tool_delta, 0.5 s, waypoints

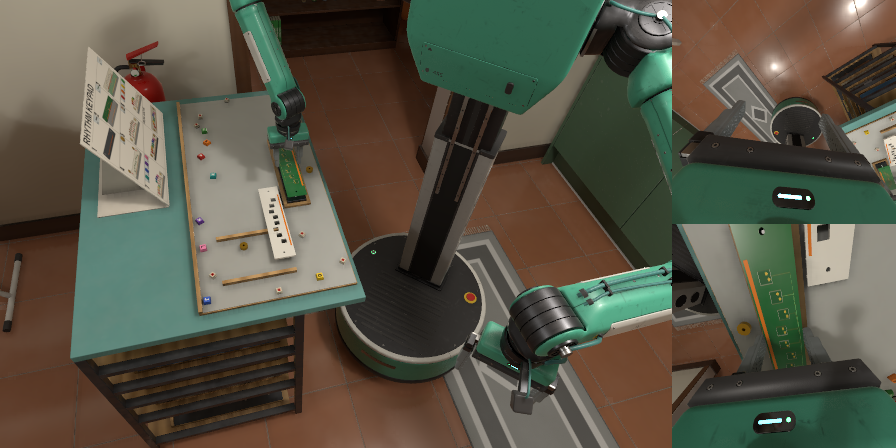R -79 1006 1047, -2 100 0, -97 -2 -26, 55. L 312 759 296, 1 100 0, -87 1 48, 110. Base. Camera 1063, 5 78 63, 100 -6 0

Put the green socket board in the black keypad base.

R500501507499501500485 L501500500500500500500 B500500500
